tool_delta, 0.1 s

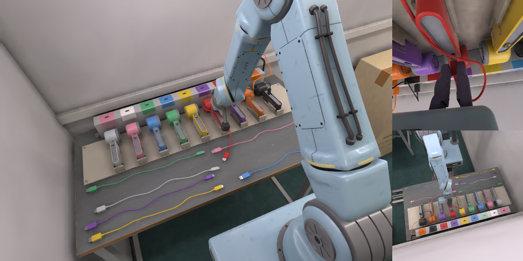R 30 560 628, -21 82 53, -93 0 -37, 11. Base. Camera 640, -6 73 68, 100 8 0

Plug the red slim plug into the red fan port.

R504500505500500500489 B500500500
